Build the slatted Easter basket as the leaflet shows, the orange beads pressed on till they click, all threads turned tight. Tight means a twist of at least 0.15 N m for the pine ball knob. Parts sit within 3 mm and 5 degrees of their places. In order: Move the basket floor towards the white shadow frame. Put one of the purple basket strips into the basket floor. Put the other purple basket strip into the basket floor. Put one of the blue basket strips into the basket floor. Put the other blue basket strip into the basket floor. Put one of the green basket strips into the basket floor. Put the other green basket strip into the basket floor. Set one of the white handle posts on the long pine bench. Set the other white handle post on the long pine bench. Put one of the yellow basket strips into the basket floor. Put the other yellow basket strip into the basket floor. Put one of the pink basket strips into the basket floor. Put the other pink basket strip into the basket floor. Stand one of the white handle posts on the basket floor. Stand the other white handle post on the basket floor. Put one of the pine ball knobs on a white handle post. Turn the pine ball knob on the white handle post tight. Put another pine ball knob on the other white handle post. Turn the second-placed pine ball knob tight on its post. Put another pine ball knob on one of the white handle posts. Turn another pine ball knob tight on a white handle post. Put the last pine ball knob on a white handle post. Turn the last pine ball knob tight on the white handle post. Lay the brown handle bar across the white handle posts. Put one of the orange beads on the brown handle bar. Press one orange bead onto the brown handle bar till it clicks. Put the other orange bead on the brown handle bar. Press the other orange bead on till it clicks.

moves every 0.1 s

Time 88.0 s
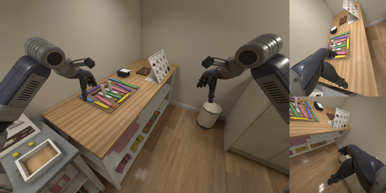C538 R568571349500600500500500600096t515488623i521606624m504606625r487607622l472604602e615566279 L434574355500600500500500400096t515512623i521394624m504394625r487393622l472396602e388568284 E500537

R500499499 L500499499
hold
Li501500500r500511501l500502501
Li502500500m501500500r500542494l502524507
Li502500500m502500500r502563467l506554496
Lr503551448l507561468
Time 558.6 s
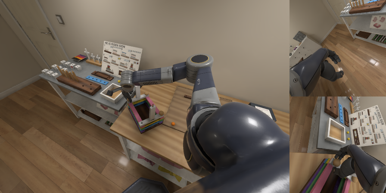C547 R474632369522598497441516579030t515525624i524569625m506570626r490542560l479539554e555558340 L365599243500600500570500429032t515477624i523430625m507430625r490460566l478461559e399604173 E466546

R501498499499456502500
R502499499500458501500e517505495 Le501500500
R502500499500460501500r500500502l500500502
R502499500500461501500i499500500
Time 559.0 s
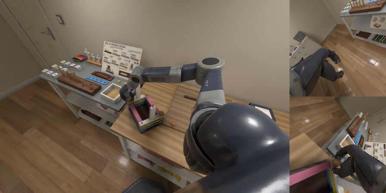C546 R474632369518598509405515528029t515525624i524569625m506569626r490541564l479539558e563560338 L365600243500600500570500428032t515477624i523430625m507430625r490460566l478461559e400605173 E466546

R502499499499460501500
R501499499500459500500r500499501e494528500
R501500499500456500500l500500501e485533501
R503500499500451500500r500499501
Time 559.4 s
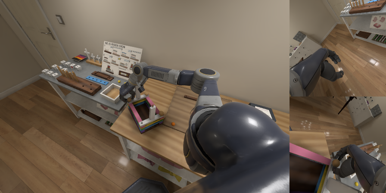C547 R474632369509598517407515467029t515525624i523569625m506569626r490541565l479539559e561572337 L365600243500600500570500428032t515477624i523430625m507430625r490460566l478461559e400605173 E466546

R503500499500448500500
R502500500500448499500e461497510
R502500500500447499500
R502499501500447499500e454486507
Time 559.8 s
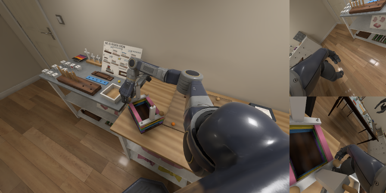C547 R474632369494598518458514410029t515525624i523569625m506569626r490540566l478539560e546574341 L365600243500600500570500428032t515477624i523430625m507430625r490460566l478461559e400605173 E466546

R501499501501456500500
R501498500501476500500
hold
hold
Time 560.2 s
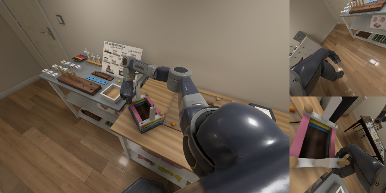C547 R474632369487598514498514401030t515525624i523569625m506569626r490540566l478539560e537571342 L365600243500600500570500428032t515477624i523430625m507430625r490460566l478461559e400605173 E466546

hold
hold
R500500500500500499500t500502500i500498500m500496499
R500499500t500504500i500495500m500494499
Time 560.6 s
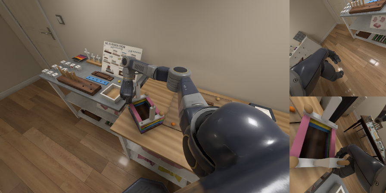C547 R474632369488598515498514401029t515525624i523569625m506568626r490540566l478539560e536571342 L365600243500600500570500428032t515477624i523430625m507430625r490460566l478461559e400605173 E466546

R501499499500501500500t500504500
Rt500499500i500495500m501500500
Rt500503499i500499499m500499499
R501499500500504500500t501508498i500498499m500497499r500500498l500501498
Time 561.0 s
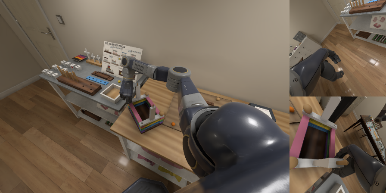C547 R474632369488598515497514401025t515525624i524565626m507566625r490540566l478539560e536571342 L365600243500600500570500428032t515477624i523430625m507430625r490460566l478461559e400605173 E466546

R501500500500522500500t501513497i499497499m499495498r500500497l501500497e515501500
R500500499500541500500t501510498l501501497
R501499498500550500500i499495499r500500497l501501497e540506495
R500499498500552501500t502510498m500495499r500500497
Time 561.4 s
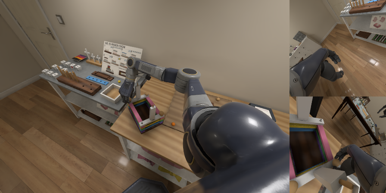C547 R474632369498598519449515416023t514528624i523566625m506565625r490540563l479540556e548572341 L365600243500600500570500428032t515477624i523430625m507430625r490460566l478461559e400605173 E466546

R500499498500553501500l500500498e539501491
R499499498501553501500r500500497l500500498
R499499499501549501500t503510498l500500498e524489494
R499499499500545501500
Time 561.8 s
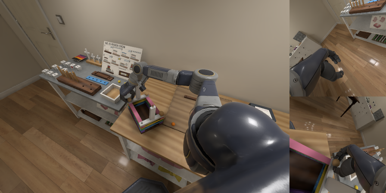C547 R474632369511598516404515476022t514528624i523566625m506565625r491540559l479540554e562570337 L365600243500600500570500428032t515477624i523430625m507430625r490460566l478461559e400605173 E466546

R499500499500543501500m500495498r499501498l500501498e506478500
R499500499501542501500e501482501
R499500499501541500500
R499500499500541500500r500501499l500501499
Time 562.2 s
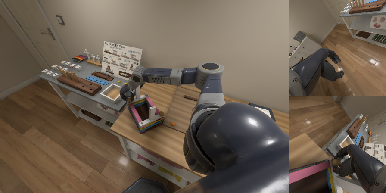C547 R474633369518598506409515539022t514528624i523566625m506565625r490541557l478541552e563563337 L365600243500600500570500428032t515477624i523430625m507430625r490460566l478461559e400605173 E466546

R499499499500542500500
R499500499502544499500e475494509
R499500499504548498500r500501499
R499500499505551496500e455500509
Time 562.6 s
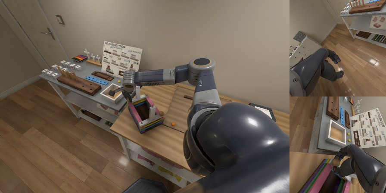C547 R474632369520598495453514587022t514528624i523566625m506565625r490542556l478542551e553561340 L365600243500600500570500428032t515477624i523430625m507430625r490460566l478461559e400605173 E466546

R498500500506552494500
R498500500506552493500e441505504
R498500501504553492500
R499500501503541493500t505510498r500501500
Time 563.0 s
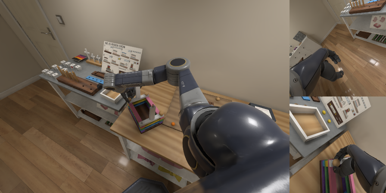C546 R473632370521597485531508595022t513528624i523565625m506565626r490542556l478542551e531563342 L365600243500600500570500428032t515477624i523430625m507430625r490460566l478461559e400605173 E466546

R499499499502519496500
R500499499
hold
hold
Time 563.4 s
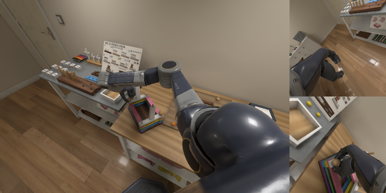C547 R473632369521596483547505588022t515529624i524566625m506566626r490543556l478542551e526564342 L365600243500600500570500428032t515477624i523430625m507430625r490460566l478461559e400605173 E466546

Rt502505499i500497499m500497499
Rt499500500i500499500m500499500
R499499500t500498500i500501500m500502500
R499499500500496501500t500497500i500503500m500503500
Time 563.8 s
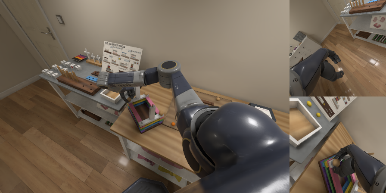C547 R473632369522596483546505589026t514527624i524567626m506568626r490543556l478542551e525564342 L365600243500600500570500428032t515477624i523430625m507430625r490460566l478461559e400605173 E466546

R500499499499478503500e518491503
R501499498497459506500 Le500500501
R503499497495450507500
R504499497495449507500
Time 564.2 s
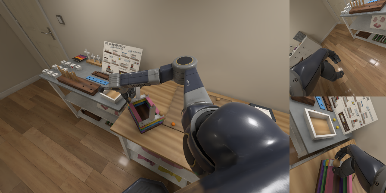C546 R473633369522597491486512598029t514525624i524569625m506569626r490543556l478542551e540560342 L365600243500600500570500428032t515477624i523430625m507430625r490460566l478461559e400605173 E466546

R503500498495448506500m500501500r500499502l500499501
R502499499495449504500m500500499r500498503l501498503e543500492
R501499499497452502500r500498503e531496493
R501499499499456502500r500498503e522497493 Le499499501
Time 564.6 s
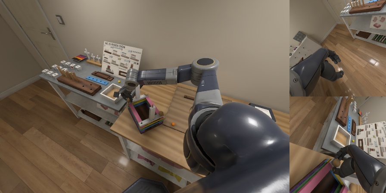C547 R473633369520598501422515561029t514525624i524569625m506569625r490541559l479540554e558560339 L365600243500600500570500428032t515477624i523430625m507430625r490460566l478461559e400605173 E466546

R502499499500459501500r500500502l500500503
R502499499500460501500r500500502l500499504
R502500499499461501500r500500502
R503500500499460500500r500500502
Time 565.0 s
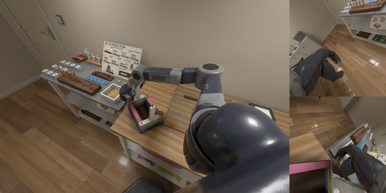C547 R474632369515598512401515506029t514525624i524569625m506569625r490541562l478539558e563565337 L365600243500600500570500428032t515477624i523430625m507430625r490460566l478461559e400605173 E466546

R503500500500458500500r500500502l500500502
R502500499500456500500t501499500r500500502
R502500499500452500500r500500502
R502499499500449500500r500500502e468507508
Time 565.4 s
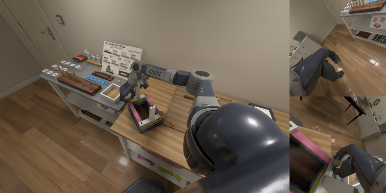C547 R474633369504598518420514441030t515524624i524569625m506569625r490541564l478539559e558573338 L365600243500600500570500428032t515477624i523430625m507430625r490460566l478461559e400605173 E466546

R502500499500447500500
R502499500500447500500e456493509
R502500501500447499500
R502499501501456499500
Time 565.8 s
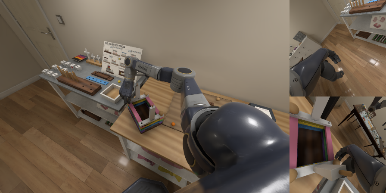C547 R474633369490598515485513402030t515524624i524569625m506569625r490541565l478539559e540572341 L365600243500600500570500428032t515477624i523430625m507430625r490460566l478461559e400605173 E466546

R502499500500476500500
R502499500
hold
R502499500501500499500
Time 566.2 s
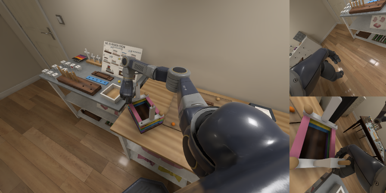C547 R474632369488598514498513401030t515524624i524569625m506569625r490541565l478539559e535571342 L365600243500600500570500428032t515477624i523430625m507430625r490460566l478461559e400605173 E466546

Rt500505500i500495500m500495500
R501500499501501500500
R502500499501501500500t500505500i500495500m500495500
Rt500499500i500495500m500501500
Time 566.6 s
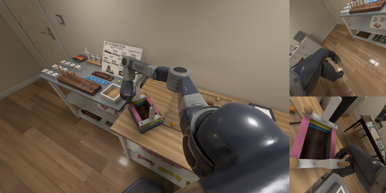C547 R474632369488598515497515401024t515526625i524564626m506566626r490541565l478539559e536571342 L365600243500600500570500428032t515477624i523430625m507430625r490460566l478461559e400605173 E466546

Ri500495500
R501500500500501500500t500503499i500499499m500498499
R501499499500509500500t501508499i499498499m500495499l501500499e506498500
R500499499500528500500t501509499i499497499r500500497l501500497
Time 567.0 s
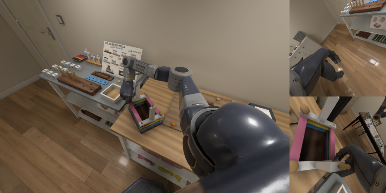C547 R475632369491598516486515402023t515527624i524563625m506567626r490541565l479539559e537571342 L365600243500600500570500428032t515477624i523430625m507430625r490460566l478461559e400605173 E466546

R500499499500545500500t501509498i499496499m500495498e536506496
R500500499501551501500i499495499m500494498
R500500499501552501500t501508498i499494498m500493498r500500497l501501498e540503492
R499499499500553501500t501510498i499494498m500493498l501501498
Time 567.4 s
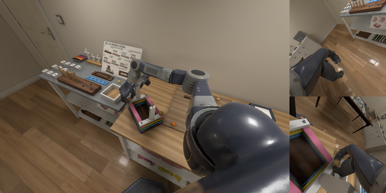C547 R474633369503598519428515432022t515528624i524563626m506567626r490541562l479539556e554573339 L365600243500600500570500428032t515477624i523430625m507430625r490460566l478461559e400605173 E466546

R500499500500552501500t501511497i499494498m500492497r500500497l500500498e529492493
R500499500500548501500r499500497l500500498
R500499500501545500500l500500498
R500499500501542500500r500501497l500501498
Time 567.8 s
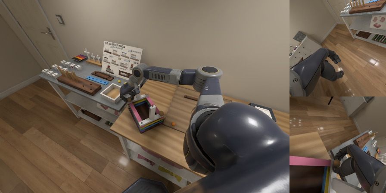C547 R474632369516598512401515506022t514528624i524563625m507567625r490540558l479540553e563568337 L365600243500600500570500428032t515477624i523430625m507430625r490460566l478461559e400605173 E466546

R501499500501541500500
R501499500501541500500
R500499500501541500500r499501499l500501499
R500499500501542500500
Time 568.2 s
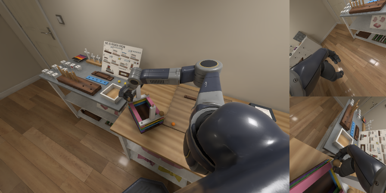C547 R474632369519598501423515562022t514528624i524563625m507567626r490542557l478541551e561561338 L365600243500600500570500428032t515477624i523430625m507430625r490460566l478461559e400605173 E466546

R500500500502546499500
R501500500503550497500e463498509
R501500500505552495500
R500500500506552493500e444501507
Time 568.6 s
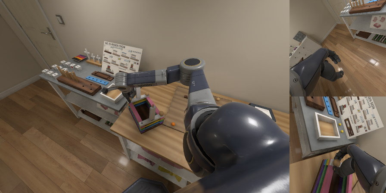C547 R474633369519598491487512598022t514529624i524563625m507567626r490542556l478541551e547561342 L365600243500600500570500428032t515477624i523430625m507430625r490460566l478461559e400605173 E466546

R501500499505552492500
R501500499504551491500
R501499498502535493500
Rt503509498m499490497r500501499
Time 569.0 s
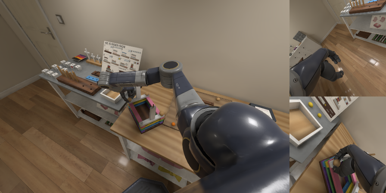C547 R474633369520596483546506588022t514529624i524563625m507568626r490542556l478541551e528565341 L365600243500600500570500428032t515477624i523430625m507430625r490460566l478461559e401605173 E466546

R503499498500503498500
hold
hold
R502499498500499499500t500509498i499495499m500493497
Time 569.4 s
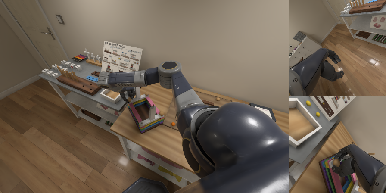C547 R474632369521596483547506588021t516529624i524564625m506566626r490543556l478541551e526565341 L365600243500600500570500428032t515477624i523430625m507430625r490460566l478461559e400605173 E466546

Rt500504500i499498500m500497499
R502499499500499500500t500499500i500501500m500501500
R502499499500495500500t500498500i500502500m500502500e502497500
R502499499499478503500t500497500i500503500m500503500e519492503
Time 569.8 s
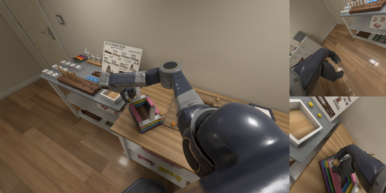C547 R474633369521596484540506591026t516527624i525566626m506569626r490543556l478541551e527565342 L365601243500600500570500428032t515477624i523430625m507430625r490460566l478461559e401606173 E466546

R502500498497459506500
R503499498495450507500t500498500e551491500
R503498499495449507500i500502500r500499502l500499502
R503499498495448505500e548498493
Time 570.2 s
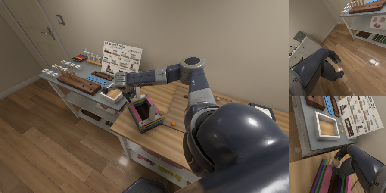C547 R474632369521598493467514593030t516525624i524568626m506570626r490542557l478541552e547560342 L365600243500600500570500428032t515477624i523430625m507430625r490460566l478461559e400604173 E466546

R501500498496448504500t499500500r500500503l500499504
R500499499498452503500m500499499r500499504l501499504e531498492
R501499499499456501500i499500500r500499503
R502499499500458500500r500497504l500500503e515503495
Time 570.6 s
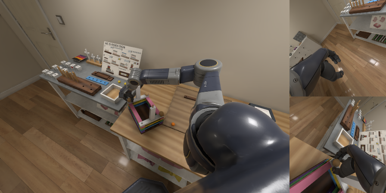C547 R474633369520598504414515548030t515525624i524569626m506569626r490541561l478540556e561561338 L365600243500600500570500428032t515477624i523430625m507430625r490460566l478461559e400605173 E466546

R502500499499459501500r500499503l500500502
R501499499499459501500
R502499499500458500500r500500502l501500501
R502500499500457500500r500500502l501500501e490519502
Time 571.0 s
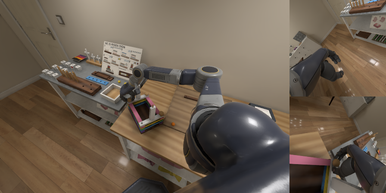C547 R474633369514598514402515489030t515525624i523569626m506569626r490540564l478540558e563568337 L365600243500600500570500428032t515477624i523430625m507430625r490460566l478461559e400605173 E466546

R502500499500454500500
R502499499500450500500r500501501l500499501e474511507
R502500499500448500500
R502500500500447500500e460500509
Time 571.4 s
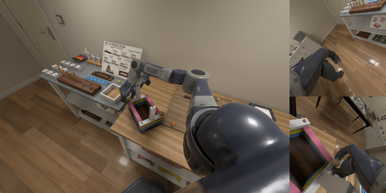C547 R475633369500598519436515424030t515525624i523569626m506569626r490540566l478539559e554573339 L365600243500600500570500428032t515477624i523430625m507430625r490460566l478461559e400605173 E466546

R502500500500447500500
R502499500500447499500e455488505
R502499500500459499500
R501498500501481499500
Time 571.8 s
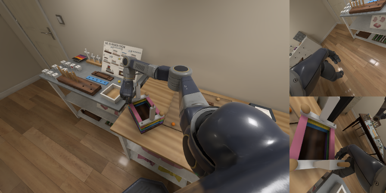C547 R475633369488598514496514401030t515525624i523569626m506569626r490540566l478539559e537569342 L365600243500600500570500428032t515477624i523430625m507430625r490460566l478461559e400605173 E466546

hold
hold
R501500500500500500500
hold
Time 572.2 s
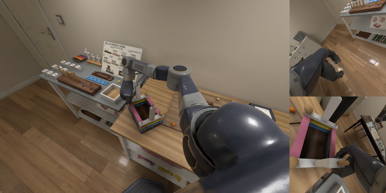C547 R474633369488598515498514401030t515525624i523569626m506569626r490540566l478539559e536569342 L365600243500600500570500428032t515477624i523430625m507430625r490460566l478461559e400605173 E466546

hold
Rt500505500i500493500m500495500
R501499499500500501500
Rt500505500i500493500m500494500
